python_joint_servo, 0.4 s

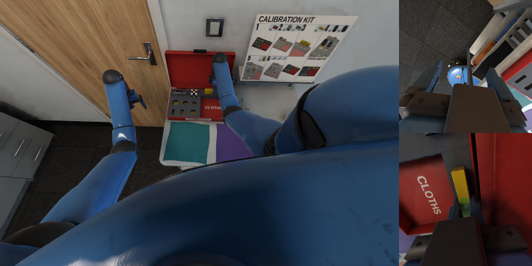R joints 14 35 66 0 -101 -80, 624 -349 63, 0 0 -100, 91 -41 0, 19. L joints -7 36 74 0 -110 7, 632 147 116, 0 0 -100, 0 -100 0, 94. Torso joints 672. Base. Head -22 66. Camera 86 -22 775, 38 -15 -91, -37 -93 0
right.servo_j([0.242, 0.619, 1.145, 0.005, -1.761, -1.395])
right.gripper.move(0.019)
left.servo_j([-0.123, 0.634, 1.285, 0.000, -1.919, 0.124])
left.gripper.move(0.094)
torso.move(0.672)
base.move(0.000, 0.000, 0.000)
head.move(-0.384, 1.152)

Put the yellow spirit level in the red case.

right.servo_j([0.242, 0.618, 1.127, 0.005, -1.742, -1.395])
right.gripper.move(0.011)
